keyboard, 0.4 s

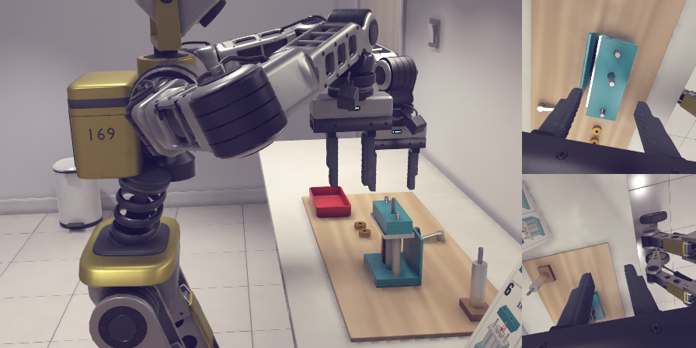R 122 288 921, 0 100 0, -100 0 -6, 37. L 237 387 1190, 0 100 1, -100 0 -5, 63. Base. Camera 581, -1 29 96, 100 3 0

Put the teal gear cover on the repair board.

L> f1 s3 x1
